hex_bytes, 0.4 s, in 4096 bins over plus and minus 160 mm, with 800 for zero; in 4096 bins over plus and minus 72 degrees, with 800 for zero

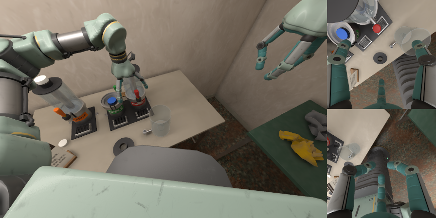R 286 175 256, 0 100 0, 50 0 -87, 32, tips 0 -24 147, 21 12 146, -21 12 146. L -168 374 397, -1 100 0, 98 1 19, 142, tips 0 82 147, 71 -41 147, -71 -41 147. Base. Camera 1528, 0 81 59, 100 0 0

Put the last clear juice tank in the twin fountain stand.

80B803803800800800C68800800800800800800800800800649C079A2805807ADC000800800800800800800800800800800800800
